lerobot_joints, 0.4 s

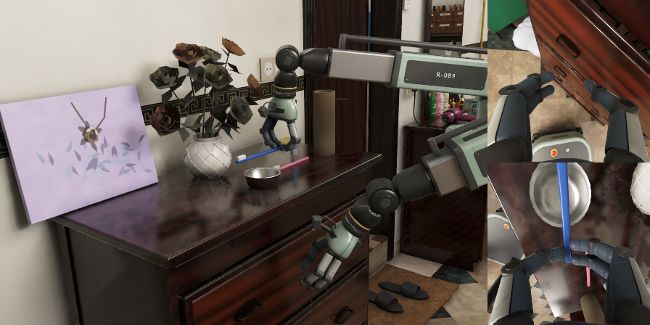R joints 7 98 134 -6 -92 43, 619 -263 1032, 10 -12 -99, 63 -76 15, 5, tips 0 -12 129, 12 10 130, -12 10 130. L joints -13 65 35 7 -26 95, 603 31 819, 61 -19 -77, -10 -98 17, 45, tips 0 32 145, 12 -30 147, -12 -30 147. Torso joints 686. Camera 793 1023 1360, -6 -96 -27, -100 7 -5
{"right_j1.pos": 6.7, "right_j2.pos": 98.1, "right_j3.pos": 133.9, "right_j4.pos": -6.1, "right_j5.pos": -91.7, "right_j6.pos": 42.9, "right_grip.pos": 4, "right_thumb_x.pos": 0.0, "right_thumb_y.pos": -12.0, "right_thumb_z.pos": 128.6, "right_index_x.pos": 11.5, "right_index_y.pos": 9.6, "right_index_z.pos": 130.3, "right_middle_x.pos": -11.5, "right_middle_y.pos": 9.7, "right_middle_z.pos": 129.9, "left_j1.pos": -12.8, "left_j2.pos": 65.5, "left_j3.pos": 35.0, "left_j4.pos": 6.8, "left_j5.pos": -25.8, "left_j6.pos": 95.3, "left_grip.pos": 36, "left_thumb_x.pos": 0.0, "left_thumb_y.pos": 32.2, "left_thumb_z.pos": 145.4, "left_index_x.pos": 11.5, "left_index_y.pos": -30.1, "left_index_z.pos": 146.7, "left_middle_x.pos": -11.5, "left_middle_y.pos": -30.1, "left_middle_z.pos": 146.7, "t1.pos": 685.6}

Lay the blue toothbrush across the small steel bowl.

{"right_j1.pos": 7.8, "right_j2.pos": 95.2, "right_j3.pos": 141.8, "right_j4.pos": -5.9, "right_j5.pos": -88.6, "right_j6.pos": 42.1, "right_grip.pos": 0, "right_thumb_x.pos": 0.0, "right_thumb_y.pos": -1.8, "right_thumb_z.pos": 121.8, "right_index_x.pos": 11.5, "right_index_y.pos": -0.3, "right_index_z.pos": 124.8, "right_middle_x.pos": -11.5, "right_middle_y.pos": 0.7, "right_middle_z.pos": 124.8, "left_j1.pos": -12.8, "left_j2.pos": 65.4, "left_j3.pos": 35.0, "left_j4.pos": 6.8, "left_j5.pos": -25.8, "left_j6.pos": 95.4, "left_grip.pos": 36, "left_thumb_x.pos": 0.0, "left_thumb_y.pos": 32.2, "left_thumb_z.pos": 145.5, "left_index_x.pos": 11.5, "left_index_y.pos": -30.1, "left_index_z.pos": 146.6, "left_middle_x.pos": -11.5, "left_middle_y.pos": -30.1, "left_middle_z.pos": 146.6, "t1.pos": 685.6}
